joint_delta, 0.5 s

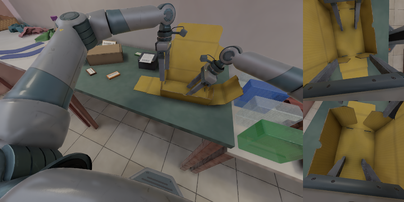R joints 86 32 -84 93 100 -72 -33, 642 -55 18, -1 43 -90, 100 3 0, 64. L joints 102 26 -93 83 109 -91 -32, 646 104 109, -11 -12 -99, -99 -1 11, 128. Torso joints 587. Base. Head 17 49. Camera 125 22 465, 62 19 -76, 30 -96 0

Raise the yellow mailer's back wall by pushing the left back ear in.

R490496491498487509505501 L501523494580448544555500 T499 B500500500
